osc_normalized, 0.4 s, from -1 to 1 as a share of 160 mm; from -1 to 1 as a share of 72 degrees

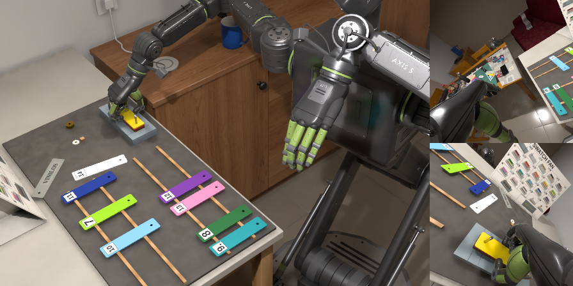R 293 -579 883, -2 -3 -100, 97 -23 -1, 19, tips 17 23 107, 17 69 108, 6 45 63, -10 42 56, -22 41 51. L 364 92 1192, 0 0 -100, -100 0 0, 96, tips 15 12 123, 21 -106 124, 4 -106 125, -13 -107 122, -28 -104 102. Base. Camera 1088 570 1945, -53 -54 -65, -67 74 -6

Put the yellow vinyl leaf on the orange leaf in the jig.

[0.002, 0.001, 0.001, 0.000, 0.000, 0.000, 0.44, -0.011, -0.082, 0.021, -0.011, 0.099, 0.016, 0.000, -0.003, 0.010, 0.000, -0.004, 0.007, 0.000, 0.000, 0.000, 0.000, 0.000, 0.000, 0.000, 0.000, 0.000, -1.00, 0.000, 0.000, 0.000, 0.000, 0.000, 0.000, 0.000, 0.000, 0.000, 0.000, 0.000, 0.000, 0.000, 0.000, 0.000, 0.000, 0.000, 0.000]
